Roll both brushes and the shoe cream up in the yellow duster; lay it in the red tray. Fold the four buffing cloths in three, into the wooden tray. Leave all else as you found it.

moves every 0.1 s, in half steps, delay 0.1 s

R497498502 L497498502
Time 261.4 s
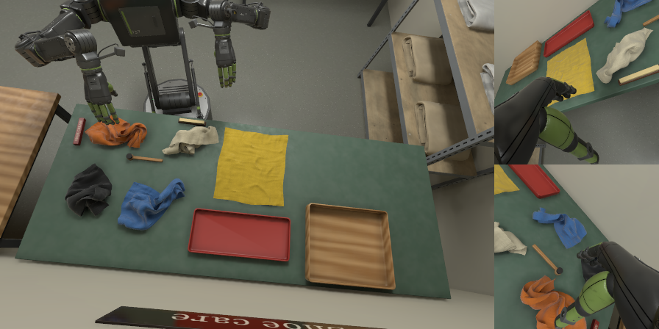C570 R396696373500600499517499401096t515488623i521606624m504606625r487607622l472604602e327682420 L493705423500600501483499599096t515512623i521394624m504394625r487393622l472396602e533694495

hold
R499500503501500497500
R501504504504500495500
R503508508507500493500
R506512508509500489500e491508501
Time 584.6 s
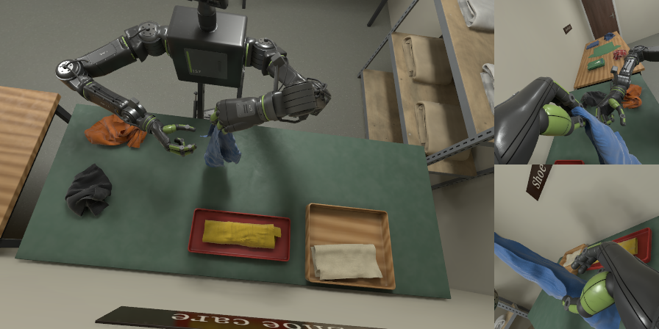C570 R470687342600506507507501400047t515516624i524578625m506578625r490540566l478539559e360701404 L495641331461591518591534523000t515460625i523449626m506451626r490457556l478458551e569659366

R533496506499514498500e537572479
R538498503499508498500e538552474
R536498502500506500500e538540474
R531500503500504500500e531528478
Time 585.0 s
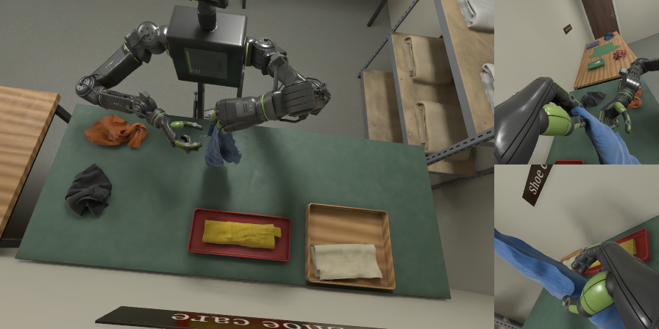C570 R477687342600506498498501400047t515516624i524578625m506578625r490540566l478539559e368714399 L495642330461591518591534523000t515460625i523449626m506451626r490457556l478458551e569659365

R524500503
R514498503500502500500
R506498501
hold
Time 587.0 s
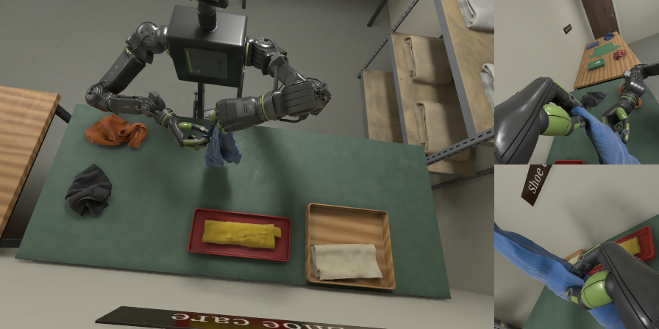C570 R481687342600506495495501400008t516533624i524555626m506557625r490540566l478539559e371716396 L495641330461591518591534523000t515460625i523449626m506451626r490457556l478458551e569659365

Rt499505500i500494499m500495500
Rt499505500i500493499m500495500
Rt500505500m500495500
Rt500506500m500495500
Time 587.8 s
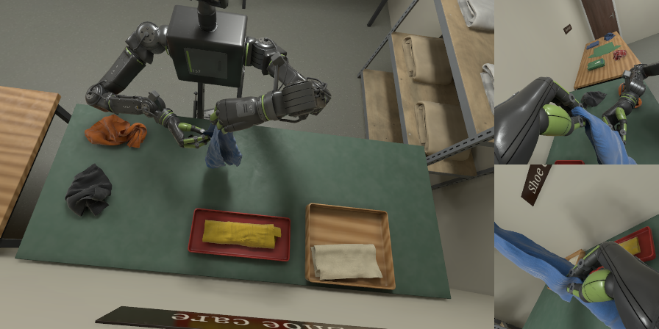C570 R481687342600505495495501400000t515538626i524549625m507551627r490540566l478539559e371716396 L495641330461591518591534523000t515460625i523449626m506451626r490457556l478458551e569659365

Rt506543475i493480490m497478486l501500497
Rr500500497
Rt506541476r500500497l500500498
Rr500500497l500500498
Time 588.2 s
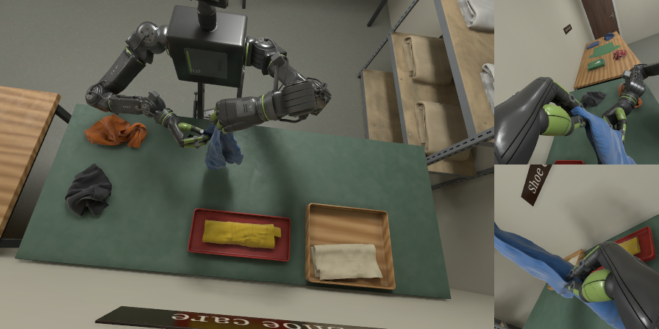C570 R481687342600505496495501400000t515541625i524549625m506549626r490540563l479540556e371716396 L495641330461591518591534523000t515460625i523449626m506451626r490457556l478458551e569659365

Rr500500497l500500498
Rr500500497l501501498
Rl501501498
Rr500501497l500501498
Rl500500498
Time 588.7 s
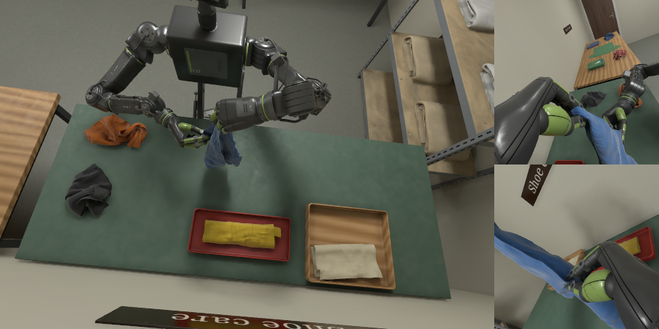C570 R481687342600505496495501400000t515541625i524549625m506549626r491540559l479541553e371716396 L495641330461591518591534523000t515460625i523449626m506451626r490457556l478458551e569659365

Rl500501498
Rr499501499l500501499
hold
Rr499501499
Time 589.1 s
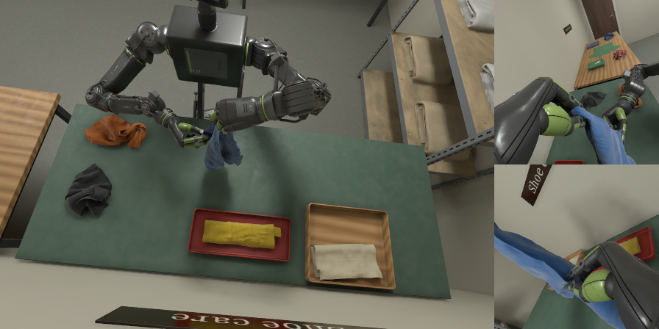C570 R481687342600506496495501400000t515541625i524549625m506549626r490541557l479542551e371716396 L495641330461591518591534523000t515460625i523449626m506451626r490457556l478458551e569659365

Rr500502499
hold
hold
hold
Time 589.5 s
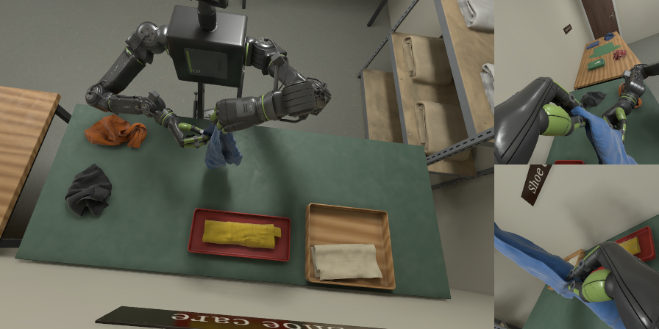C570 R481687342600506496495501400000t515541625i524549625m506549626r490543556l478542551e371716396 L495641330461591518591534523000t515460625i523449626m506451626r490457556l478458551e569659365

hold
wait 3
R490492502497502507500 L502498503498494501500
R480482502496504515500 L507496503499486503500
R472472502493506522500 L509496503499478503500e531500517
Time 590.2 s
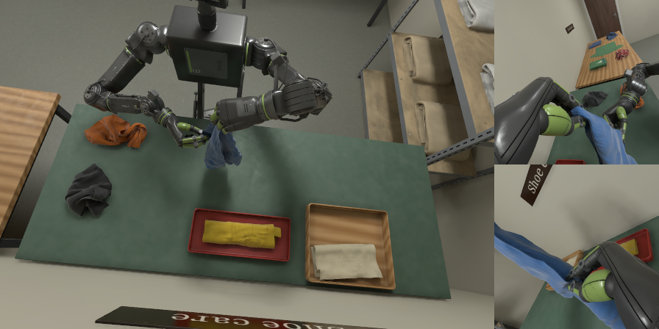C570 R479685342599511494494499400000t515541625i524549625m506549626r490543556l478542551e369712396 L496641330460590515589535528000t515460625i523449626m506451626r490457556l478458551e572660367

R470468502494506526500 L509496503499474503500
R468466500493506529500 L511496502499472503500
R467462498492508530500 L513496501499470503500
R469460497492508530500 L513496501499470503500
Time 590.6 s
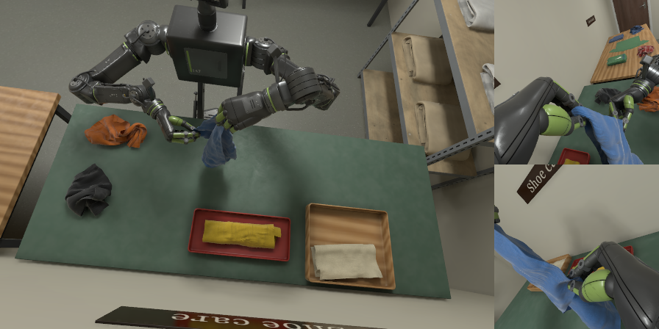C570 R472679341594531487489491401000t515542624i524549625m506547625r490543556l478542551e364698396 L498641330456589506581537546000t515460625i523449626m506452626r490457556l478458551e579660371

R472458495494508531500 L511496502499470503500
R475456495494506531500i493480490e497432495 L510496500501470504500m497520487
R476454497492506530500 L510496500501470504500
R478452496492508530500m498483489 L511496502499470503500e523488526
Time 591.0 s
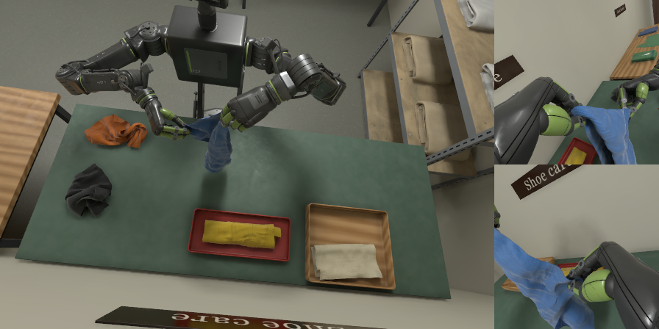C570 R465671339584551480487483402000t515542624i524549625m506546624r490543556l478542551e363684396 L500641329453588496567539563000t515460625i523449626m506452625r490457556l478458551e585660376

R482450495492508530500 L509494503499470503500e521488524
R485450496492508530500 L511496502499470503500e516490520
R484450494493508529500 L510498500499470503500i494521489
R487448495494508531500 L510496500499470503500
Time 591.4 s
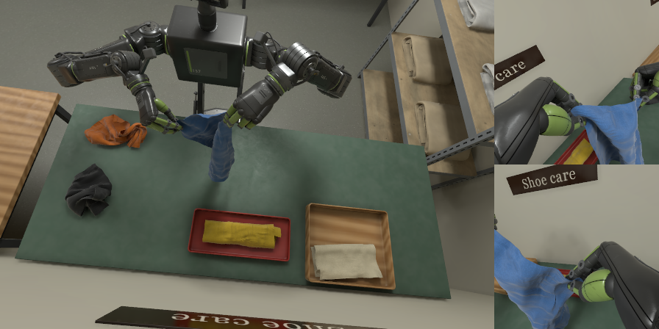C570 R461661337569567472485475404000t516542624i524549625m506546624r490543556l478542551e366672393 L503640328454587484550540577000t516460626i524448626m506453625r490457556l478458551e589657381

R488446494492508530500 L508496502499470503500
R493446493492506530500 L509496503499470503500
R495448493493508529500 L509496503499470503500i493520490
R498450494492508527500 L508496502499472503500
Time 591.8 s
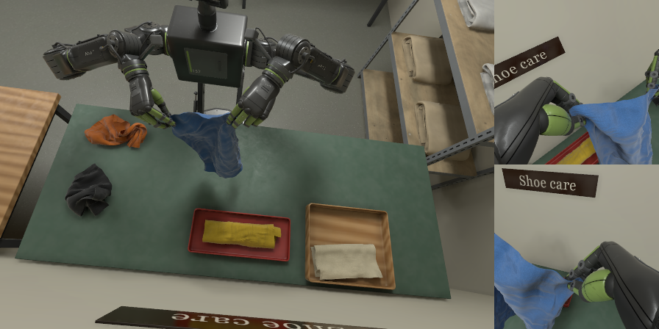C570 R459650335550579464487466407000t516542624i524549625m506545624r490543556l478542551e373659391 L505639328456586474530542586000t516459625i525449626m506454625r490457556l478458551e590655384

R500454493493506525500 L507496500499476503500
R500458493493506522500 L506496501499478503500
R501464494495506518500 L504496502500482500500
R501470497496504515500 L502498503500486500500
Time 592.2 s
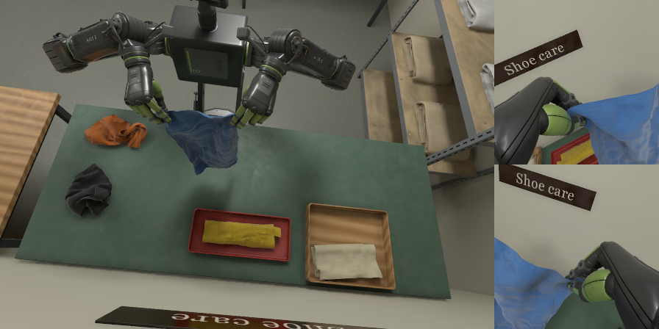C570 R458641333535584459489460409000t516542624i524549625m506545624r490543556l478542551e380650389 L507639327460585466515542590000t516459625i525449626m506455624r490457556l478458551e590653385

R499478498498502511500 L502498503498490501500
R498488501499502506500 L499496503498494501500
Re501492504
R499498503498500501500
